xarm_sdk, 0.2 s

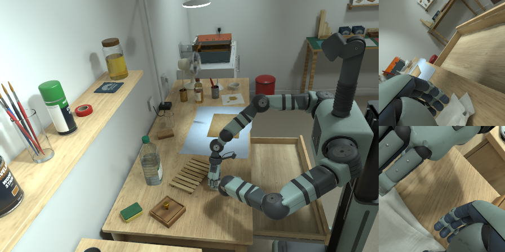R 565 35 830, -4 -23 -97, 20 95 -24, 30, tips 12 18 105, 18 61 105, 3 61 106, -11 62 102. L 457 74 830, -6 -25 -97, 19 95 -26, 34, tips 12 -16 105, 18 -63 105, 3 -62 105, -11 -63 102. Base. Camera 385 1050 1858, 23 -81 -54, -97 -21 -10
right.set_servo_cartesian([565.0, 35.3, 829.9, -166.4, 0.2, 168.2])
right.set_gripper_position(321)
right.move_thumb(12.5, 18.0, 104.8)
right.move_index(17.5, 61.1, 105.5)
right.move_middle(3.4, 61.0, 105.8)
right.move_ring(-10.8, 61.6, 102.5)
left.set_servo_cartesian([457.2, 74.2, 829.5, -165.0, -0.5, 168.6])
left.set_gripper_position(353)
left.move_thumb(12.1, -16.4, 104.6)
left.move_index(17.6, -62.6, 105.4)
left.move_middle(3.1, -62.4, 105.2)
left.move_ring(-10.6, -62.9, 102.4)
base.move(0.0, 0.0, 0.0)

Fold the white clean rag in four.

right.set_servo_cartesian([563.3, 30.4, 842.5, -169.8, -0.2, 168.2])
right.set_gripper_position(360)
right.move_thumb(12.6, 16.0, 104.8)
right.move_index(17.5, 62.8, 105.5)
right.move_middle(3.4, 62.4, 105.8)
right.move_ring(-10.8, 62.4, 102.5)
left.set_servo_cartesian([457.3, 70.7, 842.1, -168.9, -0.4, 168.2])
left.set_gripper_position(398)
left.move_thumb(12.2, -15.1, 104.6)
left.move_index(17.6, -63.9, 105.3)
left.move_middle(3.2, -64.4, 105.2)
left.move_ring(-10.6, -64.8, 102.4)
base.move(-0.1, 0.1, 0.0)
